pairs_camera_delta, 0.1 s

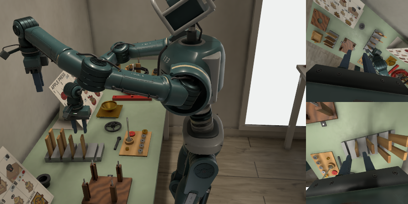R -334 130 1391, 3 86 51, -100 2 3, 34. L -401 -58 1071, 3 86 50, -23 -48 84, 34. Base. Camera 973, -4 -86 -51

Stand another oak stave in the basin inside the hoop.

R: position x=+1 y=+11 z=+10 rotation rx=-0.5 ry=+0.0 rz=+0.1 | base forward=+0 left=+0 turn_left=+0.0
